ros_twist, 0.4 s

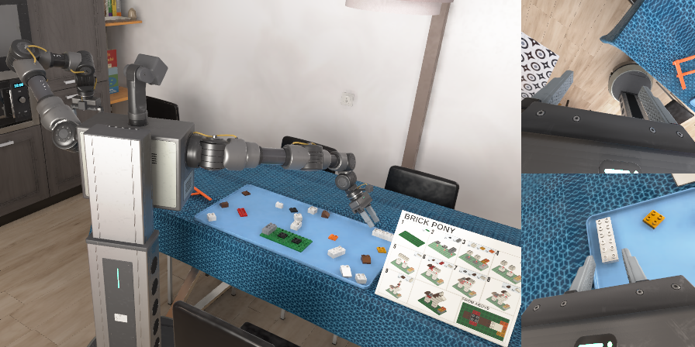R 356 -881 58, -30 -64 -71, -90 43 0, 46. L 445 389 311, 0 0 -100, 0 -100 0, 110. Base. Camera -1428 -602 1025, 91 10 -41, 14 -99 7

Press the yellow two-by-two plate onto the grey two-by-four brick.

right_twist: {linear: {x: -0.016, y: -0.036, z: -0.055}, angular: {x: 0.00, y: 0.00, z: 0.02}}
right_gripper: {position: 0.042}
left_twist: {linear: {x: 0.000, y: 0.000, z: 0.000}, angular: {x: 0.00, y: 0.00, z: 0.00}}
left_gripper: {position: 0.110}
cmd_vel: {linear: {x: 0.000, y: 0.000}, angular: {z: 0.000}}
